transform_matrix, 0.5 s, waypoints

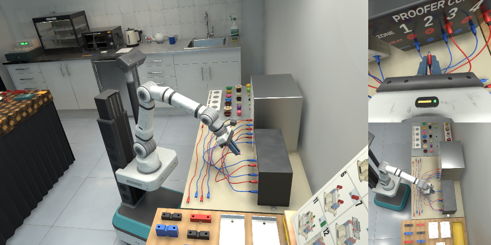R 665 -40 124, 57 6 -82, 10 -100 0, 11. Base. Camera 998 -1059 909, -45 75 -49, 88 46 -11
matrix: 0.818 0.097 0.567 0.665 0.079 -0.995 0.057 -0.040 0.570 -0.002 -0.822 0.124; gripper: 0.011
base: 0.000 0.000 0.000

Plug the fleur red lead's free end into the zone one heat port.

matrix: 0.785 0.304 0.540 0.682 0.250 -0.953 0.173 0.000 0.567 -0.001 -0.823 0.116; gripper: 0.000
